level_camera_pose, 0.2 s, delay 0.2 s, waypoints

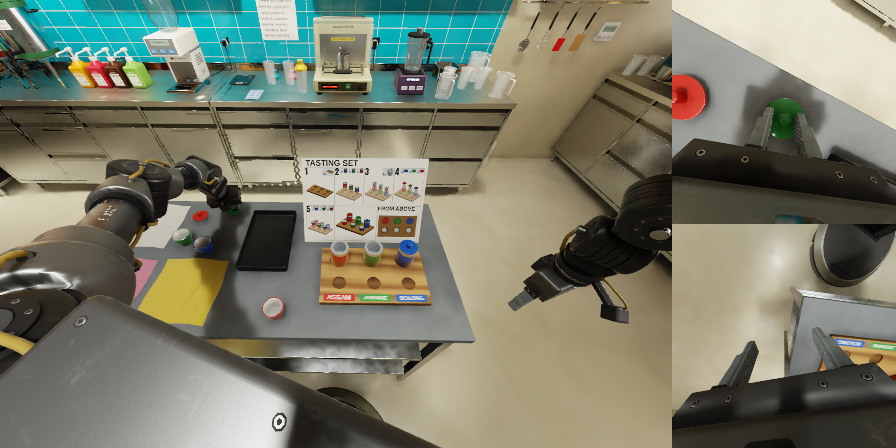R 440 511 224, 0 100 0, -94 0 -33, 76. L -421 678 682, -9 91 40, 97 -1 23, 30. Base. Head 20 49. Camera 704, 0 75 66, 100 0 0
R610628306500600500406500467076 L395670421491591540597499523030 B500500500 E500500

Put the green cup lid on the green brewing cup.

R610628306500600500406500465076 L395670421491592539597500523024
